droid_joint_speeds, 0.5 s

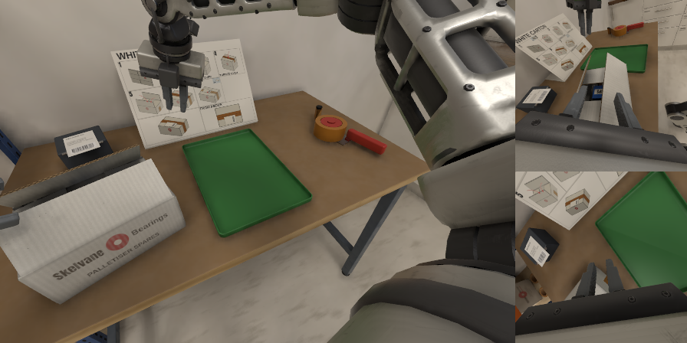R joints 120 25 -121 72 -70 66 73, 605 -160 215, 35 5 -94, -50 -84 -23, 19. L joints 54 64 -49 111 115 -46 111, 469 136 199, 33 -85 -42, -89 -12 -45, 50. Torso joints 327. Base. Head -34 41. Camera 110 -47 428, 62 -42 -66, -56 -83 0

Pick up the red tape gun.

[-0.01, 0.29, -0.07, -0.07, -0.02, -0.08, 0.35, 0.74, 0.00, 0.00, 0.00, 0.00, 0.00, 0.00, 0.00, 0.55, 0.000, 0.000, 0.000, 0.000, 0.00, 0.00]
